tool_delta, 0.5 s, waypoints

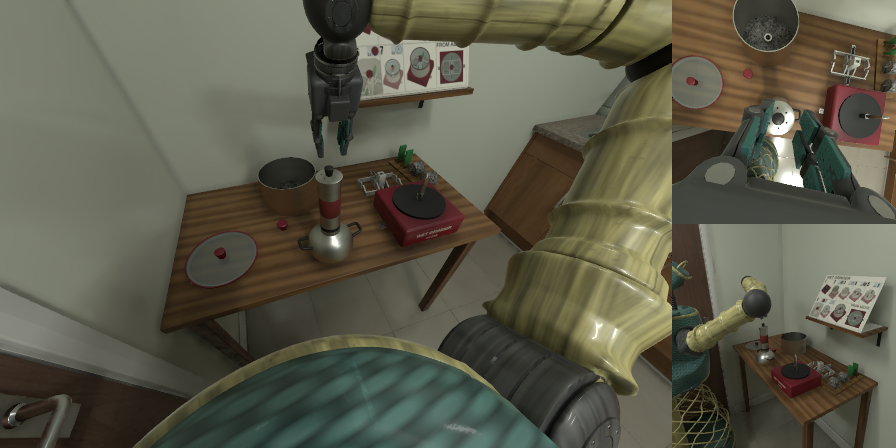R -11 222 452, -6 94 33, 98 0 19, 37. Camera 601, 0 72 69, 100 0 0

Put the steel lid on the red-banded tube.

R498502482499500500573
